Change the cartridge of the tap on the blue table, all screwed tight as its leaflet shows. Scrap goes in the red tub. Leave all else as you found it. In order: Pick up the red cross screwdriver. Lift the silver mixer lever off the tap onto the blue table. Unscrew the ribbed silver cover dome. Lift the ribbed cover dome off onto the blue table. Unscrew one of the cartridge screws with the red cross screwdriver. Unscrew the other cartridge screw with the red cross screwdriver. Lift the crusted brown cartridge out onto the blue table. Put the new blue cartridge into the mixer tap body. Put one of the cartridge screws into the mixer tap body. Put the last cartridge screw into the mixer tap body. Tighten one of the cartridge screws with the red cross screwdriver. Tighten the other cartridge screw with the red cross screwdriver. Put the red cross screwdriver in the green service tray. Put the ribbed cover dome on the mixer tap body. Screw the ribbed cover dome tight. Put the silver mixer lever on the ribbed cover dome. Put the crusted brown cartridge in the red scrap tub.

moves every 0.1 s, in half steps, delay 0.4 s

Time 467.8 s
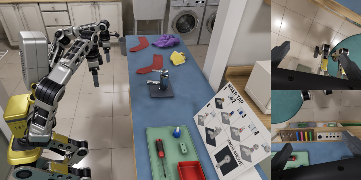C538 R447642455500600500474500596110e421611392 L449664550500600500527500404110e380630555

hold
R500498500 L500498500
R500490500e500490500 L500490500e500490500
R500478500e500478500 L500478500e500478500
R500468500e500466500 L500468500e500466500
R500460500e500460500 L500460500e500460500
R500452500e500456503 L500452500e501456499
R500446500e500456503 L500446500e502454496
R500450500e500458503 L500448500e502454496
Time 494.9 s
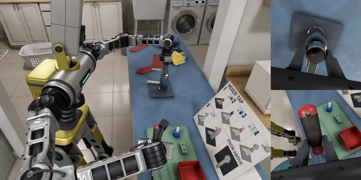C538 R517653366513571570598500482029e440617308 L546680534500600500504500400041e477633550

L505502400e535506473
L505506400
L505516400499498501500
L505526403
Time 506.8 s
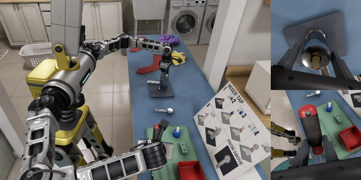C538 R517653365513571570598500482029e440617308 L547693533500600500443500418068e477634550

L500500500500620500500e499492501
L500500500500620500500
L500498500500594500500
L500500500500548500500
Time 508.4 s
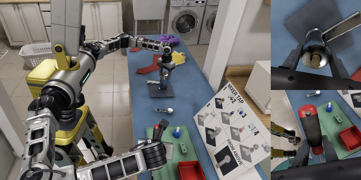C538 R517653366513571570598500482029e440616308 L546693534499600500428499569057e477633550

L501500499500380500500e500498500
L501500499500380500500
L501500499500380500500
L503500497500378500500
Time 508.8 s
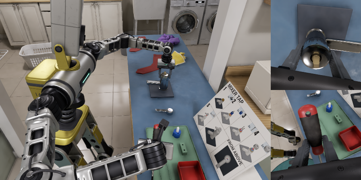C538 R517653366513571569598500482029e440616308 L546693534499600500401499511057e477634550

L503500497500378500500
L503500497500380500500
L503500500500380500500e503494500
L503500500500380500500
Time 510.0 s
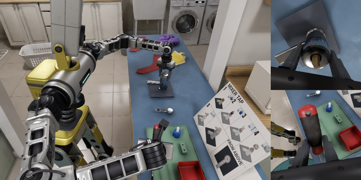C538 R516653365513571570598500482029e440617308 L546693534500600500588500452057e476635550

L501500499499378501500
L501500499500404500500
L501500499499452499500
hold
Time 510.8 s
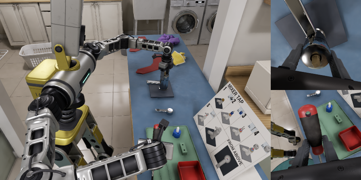C538 R517653366513571569598500482029e440617308 L546693534500600501559500580057e476635550

hold
L500500503499508499500
L500500500499548499500
L500500500500592500500
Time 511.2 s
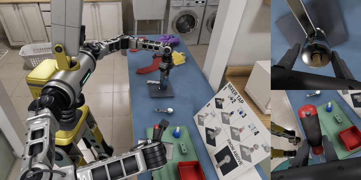C538 R517653365513571570598500482029e440617308 L547693533500600501560500580068e477636550

L500500500500616500500
L500500500500620500500
L500500500500620500500
L500500500500620500500e499492501
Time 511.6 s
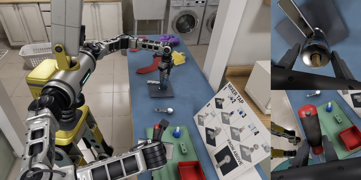C538 R517653365513571570598500482029e440617308 L547693533500600500577500564068e476635550

L500500500500620500500
L501500501501620499500
L500500500500620500500
L500500500500620500500
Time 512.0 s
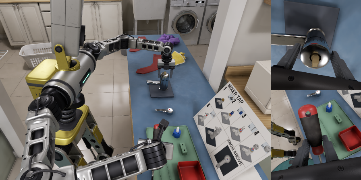C538 R517653365513571570598500482029e440617308 L547693533500600500598500482068e476636550

L500500500500620500500
L500500500501622499500
L500500500500622500500
L500500500500620500500e503492500
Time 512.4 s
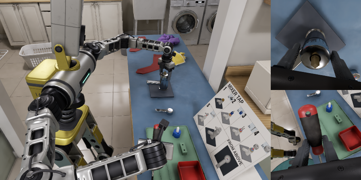C538 R517653365513571570598500482029e440617308 L547693534500600500558500418068e477635550

L500500500500620500500
L500498500501620499500
L500500500501620499500
L500500500500620500500
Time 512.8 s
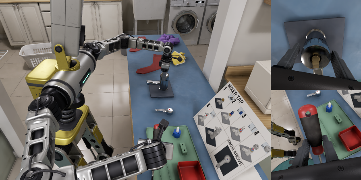C538 R517653365513571570598500482029e440617308 L547693534500600500473500404068e477635550

L500500500500620500500
L500500500500620500500
L500500500500620500500
L500500500500612500500e499492501
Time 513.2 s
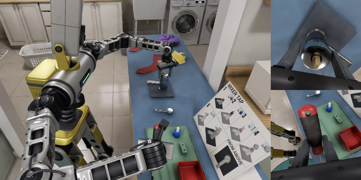C538 R517653365513571570598500482029e440616308 L547693534500600500405500469068e477634550

L500500500501572499500
L500500500501528499500
hold
L500500500
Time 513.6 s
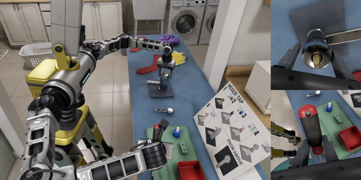C538 R517653365513571570598500482029e440616308 L547693533500600500410500544068e477634550

L500500500500498500460
L500500500500500500460
L500500500500500500460
L501500499499500499490
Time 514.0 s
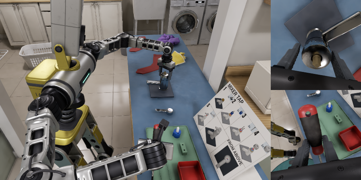C538 R517653365513571570598500482029e440617308 L547693533500600500429500571068e477633550

L501500499499492499490
L501500499499450499490
L501500499499406499500
L501500499499384499500
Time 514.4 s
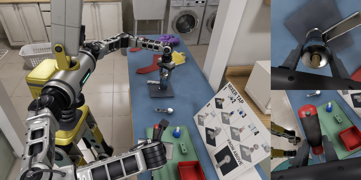C538 R517653366513571569598500482029e440616308 L546693534500600501429499570057e477633550

L501500499499380499500
L503500497499380499500
L503500497499380499500
L503500497499380499500e499494501
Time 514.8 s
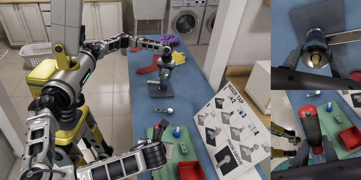C538 R517653366513571569598500482029e440617308 L546693534500600501409500542057e477634550

L503500497499380499500
L503500497499380499500
L503500497499378499500
L504500499499378499500
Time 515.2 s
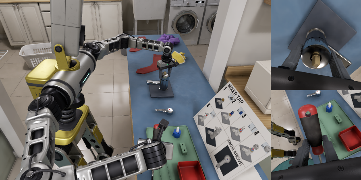C538 R517653366513571569598500482029e440617308 L546693534500600500415500448057e477634550

L504500499500380500500
L504500499500380500500
L504500499500380500500
L503500500500378500500
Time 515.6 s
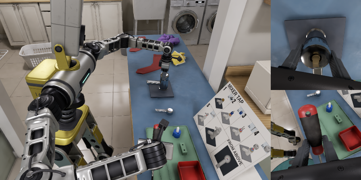C538 R517653366513571569598500482029e440616308 L546693534500600500487500401057e477634550

L503500500500378500500e499494501
L503500500500380500500
L503500500500380500500
L503500500500378500500
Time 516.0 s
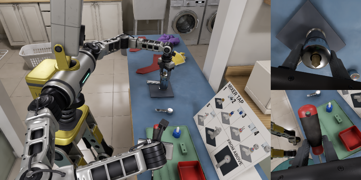C538 R516653366513571570598500482029e440616308 L546693534500600500567500426057e477635550

L503500500500378500500
L503500500500380500500
L503500500500388500500
L501500499500428500500
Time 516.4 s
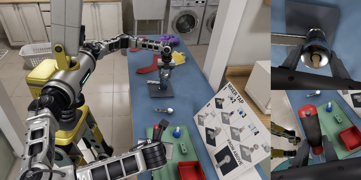C538 R516653365513571570598500482029e440617308 L546693534500600500600500494057e476635550

L501500499500472500500
hold
hold
L501500499500500500511
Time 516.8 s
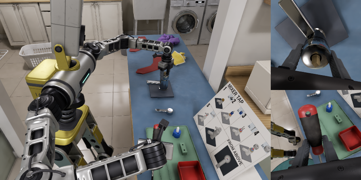C538 R517653366513571570598500482029e440616308 L547693534500600500564500577057e476636550

hold
hold
hold
hold
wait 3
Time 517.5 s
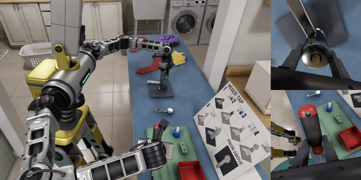C538 R517653366513571569598500482029e440616308 L547693534500600500560500580057e476636550

L499500501500508500500
L499500501500550500500
L500500500500592500500
L500500500500614500500e503494500
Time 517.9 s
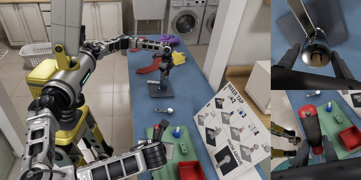C538 R517653365513571570598500482029e440617308 L547693533500600500560500580068e477636550

L500500500500620500500
L501498501500620500500
L500500500500620500500
L500500500500620500500
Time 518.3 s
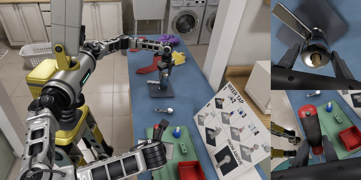C538 R517653365513571570598500482029e440616308 L547693533500600500589500546068e476636550

L500500500500620500500
L500500500500618500500e503492500
L500500500500618500500
L500500503500620500500
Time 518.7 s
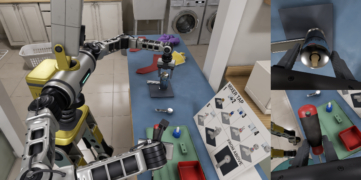C538 R517653365513571570598500482029e440617308 L547693533500600500592500461068e477635550

L499502501500620500500
L500500500500620500500
L501500499500620497500
L500500500499620499500
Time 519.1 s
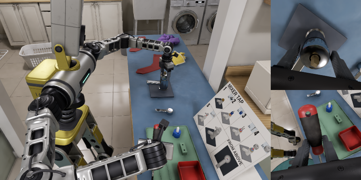C538 R517653365513571570598500482029e440616308 L547692533500600500529500404068e477634550

L500500500500620500500
L500500500501618499500e501490501
L500500500501618499500
L499498501500620500500
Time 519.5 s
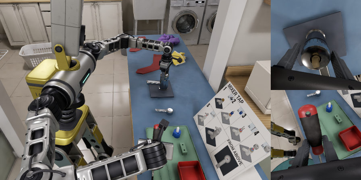C538 R517653365513571570598500482029e440616308 L547693533500600500454500411068e477634550

L500500500500620500500
L501500499500620500500
L501500499501612499500
L500500500501570499500
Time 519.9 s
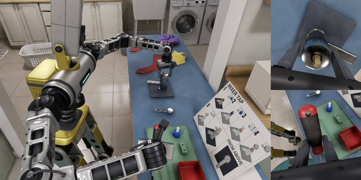C538 R517653365513571570598500482029e440617308 L547692534500600500401500488068e477633550

L499500501500526500500
hold
L500500500500500500500
L500500500500500500460
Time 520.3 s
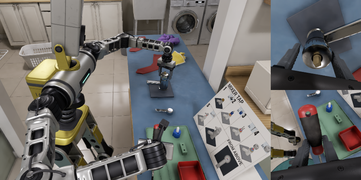C538 R517653365513571570598500482029e440617308 L547693533500600500424500565068e477634550

L500500500500500500460
L501500499500500500490
L501500499500500500490
L501500499500492500490
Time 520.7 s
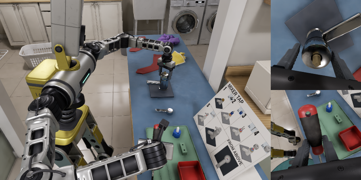C538 R517653365513571570598500482029e440617308 L547692534500600500427500568063e477634550

L501500499500452500500
L501500499500408500500
L501500499500384500500
L501500499500380500500e500496500
L503500497500380500500
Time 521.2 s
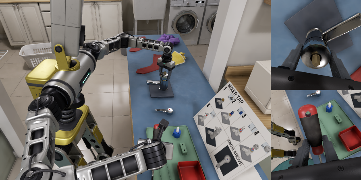C538 R517653366513571569598500482029e440617308 L547692534500600500427500568057e477634550

L503500497500380500500
L503500497500380500500
L503500497500380500500
L503500497500380500500
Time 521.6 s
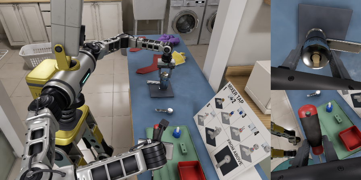C538 R517653366513571570598500482029e440616308 L546692534500600500400500498057e477634550

L503500497500382500500
L504500499500382500500e500496500
L504500499500380500500
L504500499500380500500
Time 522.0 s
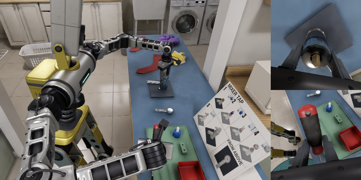C538 R516653366513571569598500482029e440616308 L546692534500600500437500422057e476634550

L504500499500380500500
L504500499500380500500
L503500500500380500500
L503500500499380499500
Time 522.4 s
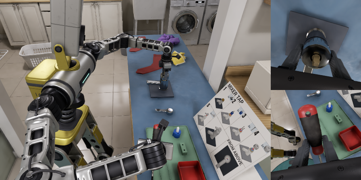C538 R516653365513571569598500482029e440617308 L546692534500600500518500402057e477634550

L503498500499380499500e499498501
L503498500500380500500
L503496500500388500500
L501498499500430500500
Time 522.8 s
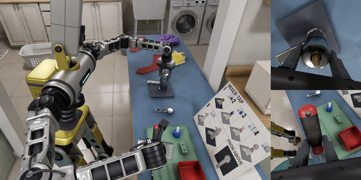C538 R516653365513571570598500482029e440617308 L546692534500600500587500451057e477635550

L501498499499474499500
hold
hold
L500484500
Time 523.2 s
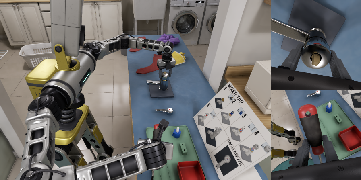C538 R517653365513571569598500482029e440616308 L547692534499600500594500533057e477635550

L500470500
L500464500
L499464499500502500500
L496454493500514500500
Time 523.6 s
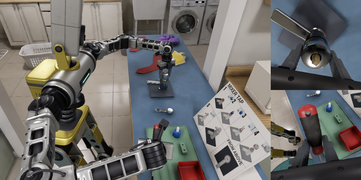C538 R517653366513571569598500482029e440616308 L547692534500600500590500544057e477635550

L489448483501530501500
L480456464501564501500
L469472444500594500500e494488505
L466492434500608500500e494488505
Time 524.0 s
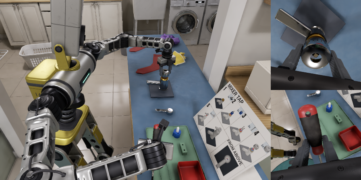C538 R517653365513571570598500482029e440616308 L547686533500600500590500544057e476634550

L464510432500610500500e497496503
L465528437499610501500e496510501
L469542444499610501500e499514499
L473556451500610500500e500514497
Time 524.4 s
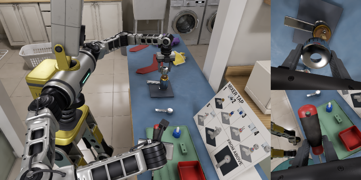C538 R517653365513571570598500482029e440616308 L543676526500600500600500501057e476631551

L477564458500610500500e500518497
L480566461500610500500e502520496
L480564461500610500500e509516492
L479566462500612500500
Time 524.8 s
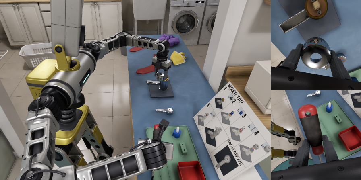C538 R517653365513571570598500482029e440616308 L536680514500600500577500436057e475632552

L479566462500612500500
L481568465500610500500
L484568468500604500500
L488560478500576500500
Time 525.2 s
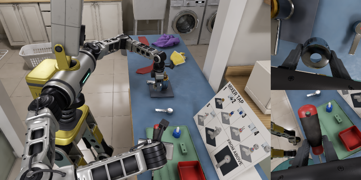C538 R517653366513571569598500482029e440616308 L531695504500600500496500400057e476636550

L492548488499544499500
L499534496499520499500
L500524500
hold
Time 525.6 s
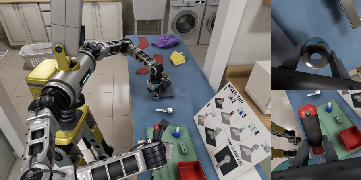C538 R517653365513571569598500482029e440617308 L527710497500600500425500433057e478641548

hold
hold
L500504500500498500515
hold
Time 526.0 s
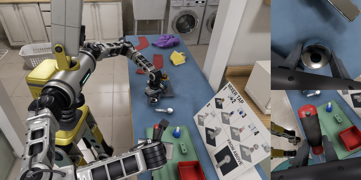C538 R517653366513571569598500482029e440617308 L526718495500600500413500451057e479644546

hold
L500498500500500500500
hold
hold
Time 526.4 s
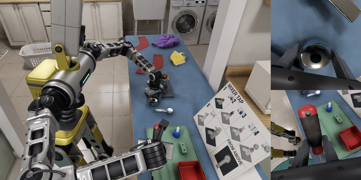C538 R517653365513571570598500482029e440617308 L526718495500600500413500450072e479644546

hold
L500476500
L499448499500504500500
L499424490493522501500
R501500504 L499412479484546501478
R502502528 L500406465476570498500
R504506557 L497410450470588495500
